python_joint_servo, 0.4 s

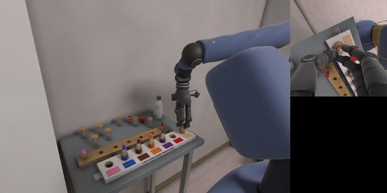R joints 152 37 -124 129 -68 48 11, 515 -185 65, -11 0 -99, -95 29 11, 0, tips 0 -13 175, 15 17 179, -15 -1 174. Torso joints 316. Base. Camera -24 258 469, 85 -39 -37, -41 -91 2
arm.servo_j([2.646, 0.652, -2.159, 2.243, -1.194, 0.830, 0.194])
arm.gripper.move(0.000)
arm.move_thumb(0.000, -0.013, 0.175)
arm.move_index(0.015, 0.017, 0.179)
arm.move_middle(-0.015, -0.001, 0.174)
torso.move(0.316)
base.move(0.000, 0.000, 0.000)

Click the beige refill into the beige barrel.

arm.servo_j([2.645, 0.653, -2.159, 2.245, -1.192, 0.828, 0.196])
arm.gripper.move(0.016)
arm.move_thumb(0.000, -0.024, 0.176)
arm.move_index(0.015, 0.025, 0.179)
arm.move_middle(-0.015, 0.017, 0.177)
